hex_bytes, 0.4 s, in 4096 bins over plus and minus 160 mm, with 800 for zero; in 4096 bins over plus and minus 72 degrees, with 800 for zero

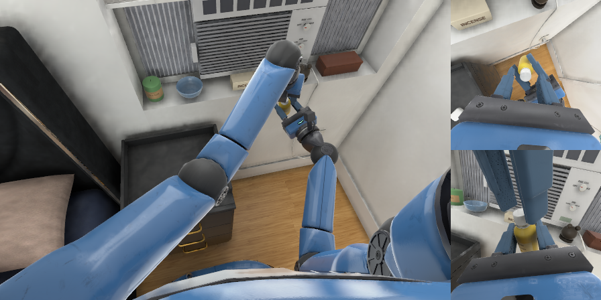R 188 586 564, -44 -5 90, 84 -39 38, 40. L 181 536 532, 25 90 37, 93 -11 -36, 47. Camera 1403, 0 84 54, 100 0 0

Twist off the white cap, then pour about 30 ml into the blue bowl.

800800801800800800ABC7FD7F4894800800800814
